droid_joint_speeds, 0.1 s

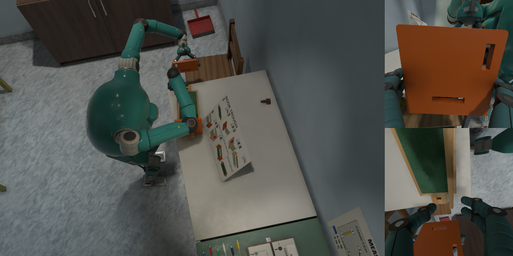R joints 100 6 -62 98 72 -92 -71, 313 209 135, 4 25 -97, -100 4 -3, 46, tips 0 -32 145, 12 31 146, -12 31 147. L joints 26 90 -41 79 -2 86 143, 368 380 109, 5 -98 -17, -100 -5 -2, 126, tips 0 88 138, 12 -85 140, -12 -86 139. Torso joints 431. Base. Camera 417 -884 1827, -2 43 -90, 100 -7 -6

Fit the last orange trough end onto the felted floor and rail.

[0.00, 0.00, 0.00, -0.01, 0.00, 0.00, 0.00, 0.63, 0.000, 0.000, 0.000, 0.000, 0.000, 0.000, 0.000, 0.000, 0.000, 0.01, -0.01, 0.00, 0.00, -0.01, -0.01, 0.00, 0.00, 0.000, 0.000, 0.000, 0.000, 0.000, 0.000, 0.000, 0.000, 0.000, 0.000, 0.000, 0.000, 0.00]
